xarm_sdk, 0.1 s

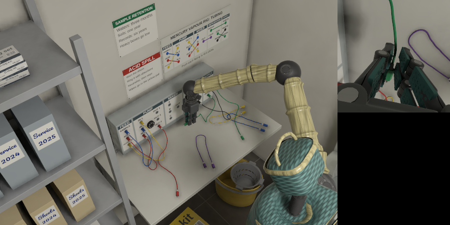R 819 -237 116, 0 5 -100, -98 17 0, 13. Base. Camera -166 687 1539, 56 -44 -71, -67 -74 -7
arm.set_servo_cartesian([818.5, -236.6, 116.1, 179.8, 2.7, -100.0])
arm.set_gripper_position(101)
base.move(0.0, 0.0, 0.0)

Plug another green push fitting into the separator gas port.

arm.set_servo_cartesian([819.7, -259.3, 126.6, 179.7, 2.7, -109.5])
arm.set_gripper_position(4)
